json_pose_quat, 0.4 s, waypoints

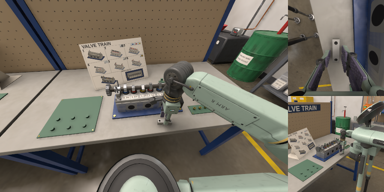R 480 -146 51, 0 0 -100, 99 -15 0, 30. Base. Head -7 45. Camera 237 -10 459, 70 -9 -70, -12 -99 0
{"arm": {"position": [0.480, -0.146, 0.051], "rotation": [0.001, -0.758, -0.653, -0.002], "gripper": 0.030}, "base": [0.000, 0.000, 0.000], "head": [-0.122, 0.781]}

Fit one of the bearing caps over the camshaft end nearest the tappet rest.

{"arm": {"position": [0.479, -0.146, 0.037], "rotation": [-0.001, -0.756, -0.654, -0.003]}, "head": [-0.121, 0.781]}
